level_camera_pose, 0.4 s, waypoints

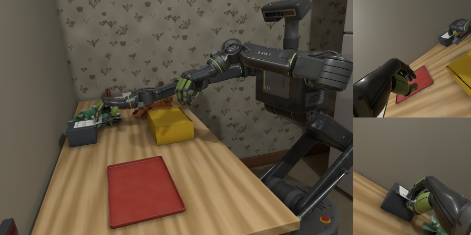R -365 370 1105, -70 69 -18, -68 -72 -16, 3, tips 16 34 123, 23 51 124, 6 53 125, -10 40 64, -22 39 58. L 10 255 882, -34 94 -8, 91 35 23, 11, tips 15 -34 124, 21 -60 125, 4 -60 125, -13 -61 122, -28 -63 110. Base. Camera 456, -3 33 94, 100 8 0
R409593526430569482432428484003t500500500i500500500m500500500r500500500l500500500 L503564471466594492591535523011t500500500i500500500m500500500r500500500l500500500 B500500500

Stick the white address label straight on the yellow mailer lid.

R409593526430569482432428484000t500509498i499495498m499492496r500500496l501501497 L502564470466594492591535523012
